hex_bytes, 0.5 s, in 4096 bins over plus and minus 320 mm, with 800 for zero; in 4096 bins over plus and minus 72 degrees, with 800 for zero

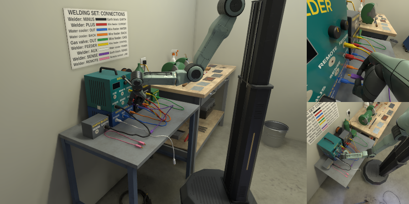R -146 540 1314, -45 89 8, 56 22 80, 1, tips 21 41 128, 25 68 130, 8 54 76, -14 52 67. Base. Camera 1480, 0 37 93, 100 0 0

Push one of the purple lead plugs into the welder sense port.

89C7FB8817EC7FB801FFA800800800800800800800800800800800800800800800
